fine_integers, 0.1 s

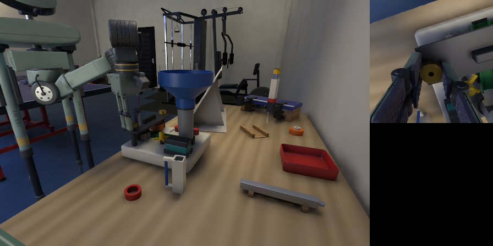R 779 87 125, 0 0 -100, -4 100 0, 25. Base. Camera 1266 -189 313, -65 68 -34, 72 69 0
77934,8748,12515,-651,31408,-24,2474,0,0,0

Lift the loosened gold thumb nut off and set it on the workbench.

78028,8713,13115,-651,31408,-24,1605,-1,2,1
